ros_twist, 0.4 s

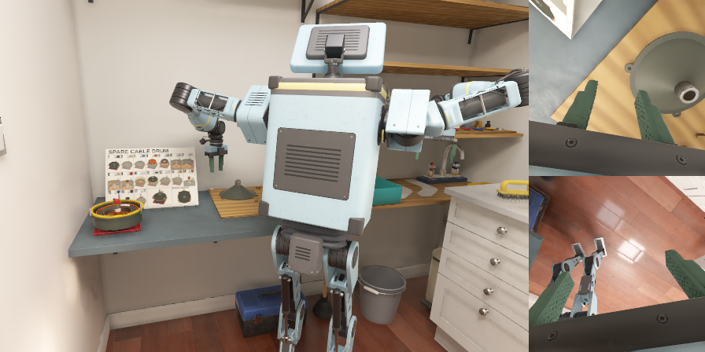R 326 -348 1117, 0 0 -100, 0 -100 0, 110. L 232 610 971, -1 0 -100, 96 -28 0, 46. Base. Camera -1114 -288 1359, 88 41 -25, 43 -90 3

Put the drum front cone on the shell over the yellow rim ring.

right_twist: {linear: {x: 0.000, y: 0.000, z: 0.000}, angular: {x: 0.00, y: 0.00, z: 0.00}}
right_gripper: {position: 0.110}
left_twist: {linear: {x: 0.213, y: -0.084, z: -0.027}, angular: {x: 0.00, y: 0.00, z: 0.00}}
left_gripper: {position: 0.046}
cmd_vel: {linear: {x: 0.000, y: 0.000}, angular: {z: 0.000}}
